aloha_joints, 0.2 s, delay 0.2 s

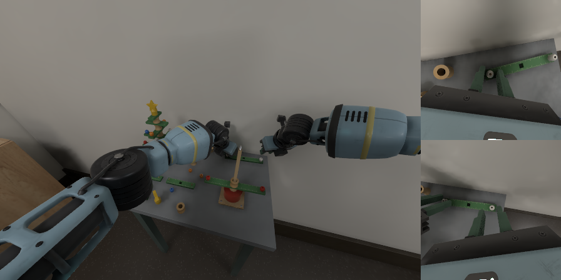R joints 134 41 -120 93 -104 49 53, 652 -243 886, 49 7 -87, 13 -99 0, 26. L joints 109 -8 -94 37 -98 52 10, 701 -87 826, 38 -31 -87, -61 -79 1, 26. Torso joints 383. Base. Head 0 38. Camera 209 -1 1297, 79 0 -62, 0 -100 0
[1.906, -0.148, -1.643, 0.638, -1.706, 0.900, 0.170, 0.24, 2.337, 0.713, -2.100, 1.627, -1.814, 0.847, 0.922, 0.24, 0.383, 0.000, 0.000, 0.000, -0.004, 0.668]

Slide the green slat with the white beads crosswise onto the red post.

[2.003, 0.063, -1.645, 0.972, -1.726, 0.968, 0.305, 0.24, 2.337, 0.713, -2.100, 1.627, -1.814, 0.847, 0.922, 0.24, 0.383, 0.000, 0.000, 0.000, -0.003, 0.668]
